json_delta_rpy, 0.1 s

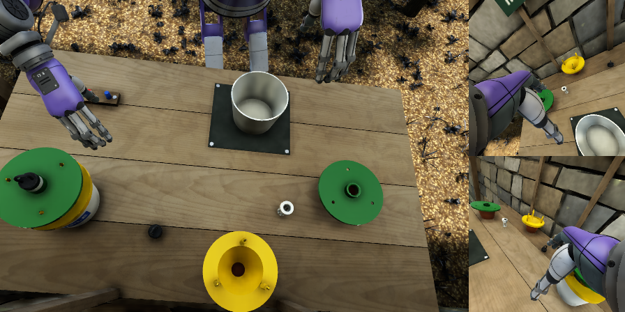R 448 -428 200, 10 32 -94, 96 21 18, 96, tips 15 -12 123, 21 106 124, 4 106 125, -13 107 122. L 454 -1 352, 0 0 -100, -100 0 0, 96, tips 15 12 123, 21 -106 124, 4 -106 125, -13 -107 122. Base. Camera 781 -251 751, -34 15 -93, 19 98 9

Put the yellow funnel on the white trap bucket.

{"right": {"position": {"x": 21.3, "y": 17.0, "z": -3.3}, "rotation": {"roll": 0.4, "pitch": -0.5, "yaw": 2.6}}}
